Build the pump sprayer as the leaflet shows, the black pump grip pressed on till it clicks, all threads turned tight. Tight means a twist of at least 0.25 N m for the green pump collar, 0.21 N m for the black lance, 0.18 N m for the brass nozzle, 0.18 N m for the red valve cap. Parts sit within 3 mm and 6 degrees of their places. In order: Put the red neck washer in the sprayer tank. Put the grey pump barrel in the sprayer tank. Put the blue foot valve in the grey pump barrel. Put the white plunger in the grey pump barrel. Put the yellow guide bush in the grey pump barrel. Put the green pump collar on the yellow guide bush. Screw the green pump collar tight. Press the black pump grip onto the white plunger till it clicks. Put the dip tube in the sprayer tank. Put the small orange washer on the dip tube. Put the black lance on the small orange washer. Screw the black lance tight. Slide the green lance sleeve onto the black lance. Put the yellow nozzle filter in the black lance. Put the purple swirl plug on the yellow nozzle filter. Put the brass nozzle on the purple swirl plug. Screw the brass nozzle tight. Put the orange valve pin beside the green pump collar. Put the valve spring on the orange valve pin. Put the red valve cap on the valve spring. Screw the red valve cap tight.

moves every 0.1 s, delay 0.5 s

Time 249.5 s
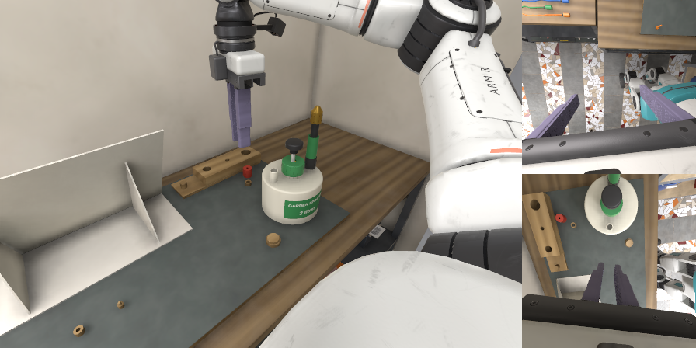C535 R487564365501600500546500411022e557510341 L415536186500600500562500578128e433500120 E449535

R466520460500485501500
R466519459500484501500
R468519457500484501500
R470519457500485500500e463500491
R471519456500485500500e462501488
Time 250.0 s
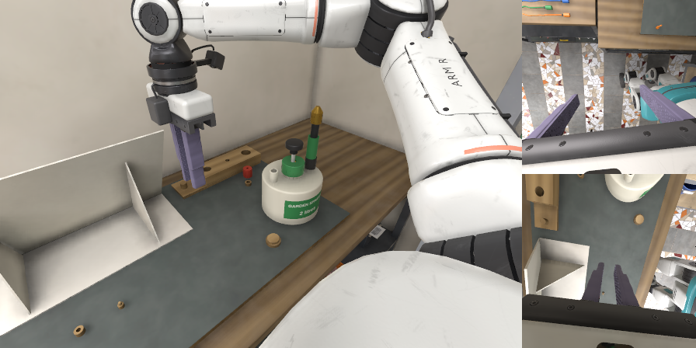C535 R466575345501600499570499429022e541507341 L416537186500600500562500578128e433501120 E449535

R472520455499485501500e462503487
R473520454499485501500
R475518453500485501500
R477519452500485501500
R478519452499485501500e464509477
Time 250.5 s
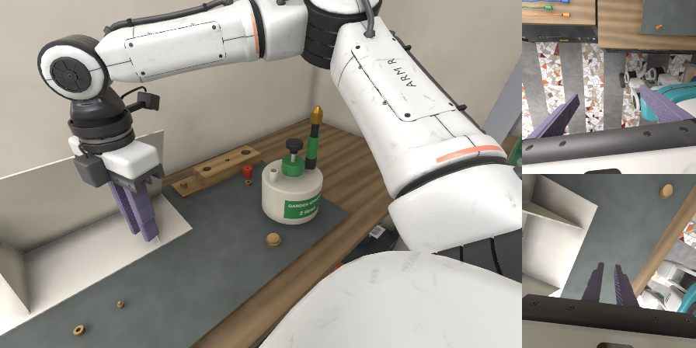C535 R447586320501600500589499455022e516507337 L416536186500600500562500578128e433501120 E449535

R479519452499486500500
R480518451500486500500
R482517452500486501500
R485516455500487501500
R489513464500490501500e480508477
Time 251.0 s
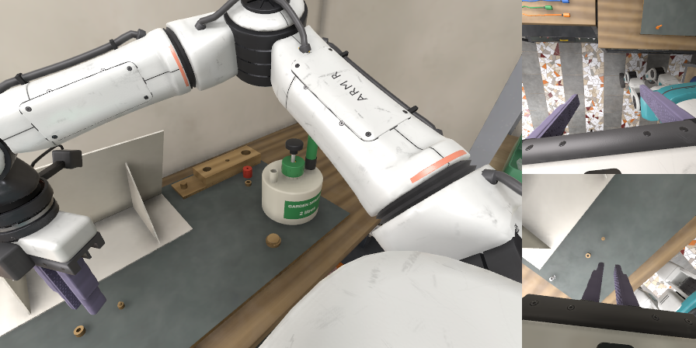C535 R434596297500600500598500479022e499510329 L415537186500600500562500578128e433501120 E449535

R492509474499493501500e486505482
R496504487499496500500
hold
R500500500
hold
